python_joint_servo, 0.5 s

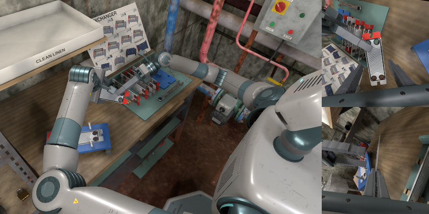R joints 40 49 -34 106 93 -52 -147, 666 -179 123, 41 80 -44, 18 -54 -82, 2. L joints 78 12 -68 83 -102 73 -95, 702 -122 153, 19 -54 -82, -27 78 -57, 76. Torso joints 636. Base. Camera 231 381 848, 24 -61 -75, -87 -48 11
right.servo_j([0.692, 0.856, -0.594, 1.845, 1.629, -0.910, -2.561])
right.gripper.move(0.002)
left.servo_j([1.359, 0.216, -1.181, 1.449, -1.785, 1.266, -1.658])
left.gripper.move(0.076)
torso.move(0.636)
base.move(0.000, 0.000, 0.000)

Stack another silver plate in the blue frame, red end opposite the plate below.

right.gripper.move(0.000)
left.servo_j([1.334, 0.187, -1.182, 1.417, -1.812, 1.254, -1.671])
left.gripper.move(0.073)
